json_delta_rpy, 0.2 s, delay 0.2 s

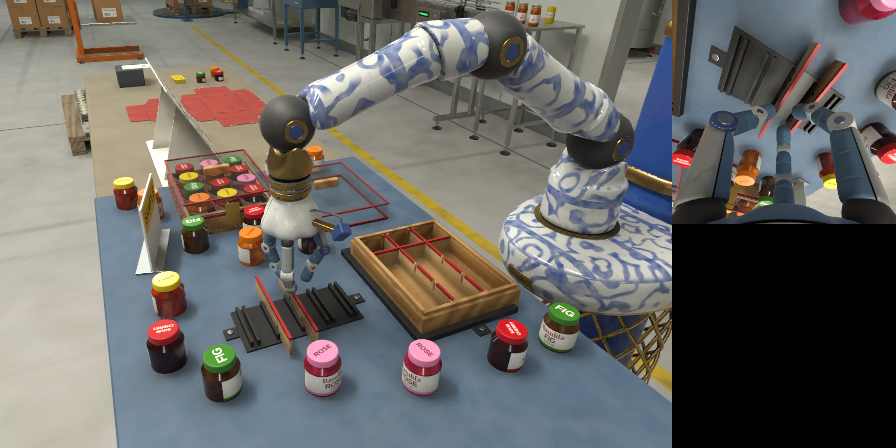R 658 -25 82, -1 -1 -100, 100 -1 -1, 22, tips 0 -19 146, 16 10 146, -17 9 146. Base. Camera 882 579 545, -38 -78 -49, -90 43 2

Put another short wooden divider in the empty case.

{"arm": {"position": {"x": -0.1, "y": 0.1, "z": -1.3}}}
